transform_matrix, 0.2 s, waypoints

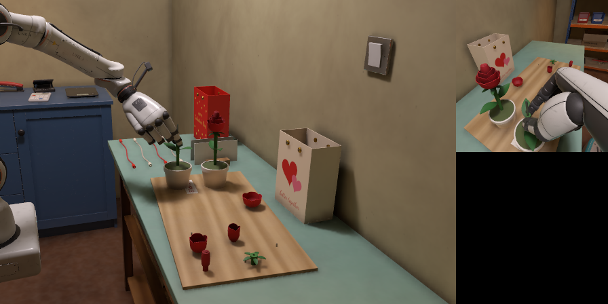R 617 128 167, 59 4 -81, 7 -100 -1, 0, tips 21 51 176, 23 78 178, 9 64 89, -15 61 79, -31 60 72. Camera 193 -1156 611, 40 85 -33, 91 -42 4
matrix: 0.807 0.066 0.587 0.617 0.050 -0.998 0.043 0.128 0.588 -0.006 -0.809 0.167; gripper: 0.000; thumb: 0.021 0.051 0.176; index: 0.023 0.078 0.178; middle: 0.009 0.064 0.089; ring: -0.015 0.061 0.079; little: -0.031 0.060 0.072

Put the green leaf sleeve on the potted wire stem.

matrix: 0.807 0.067 0.586 0.617 0.050 -0.998 0.045 0.128 0.588 -0.007 -0.809 0.167; thumb: 0.021 0.050 0.176; index: 0.023 0.080 0.178; ring: -0.014 0.061 0.079; little: -0.030 0.059 0.072
